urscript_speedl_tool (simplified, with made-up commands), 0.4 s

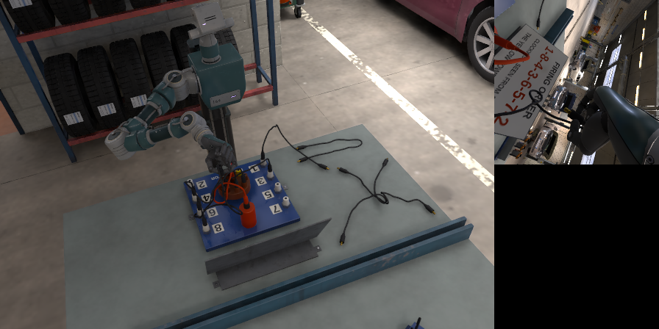R -175 962 1001, -5 30 -95, 100 -4 -7, 3, tips 20 35 107, 19 61 108, 6 46 62, -10 43 55, -22 42 51. Base. Camera 1283, -6 68 73, 100 9 0

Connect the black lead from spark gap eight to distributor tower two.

speedl(in_tool([-0.002, 0.003, -0.012, 0.00, 0.00, 0.00]), a=5)
rq_move(255)
set_thumb([0.000, 0.000, 0.000])
set_index([0.000, 0.000, 0.000])
set_middle([0.000, 0.000, 0.000])
set_ring([0.000, 0.000, 0.000])
set_little([0.000, 0.000, 0.000])
set_base([-0.202, 0.142, 0.001])
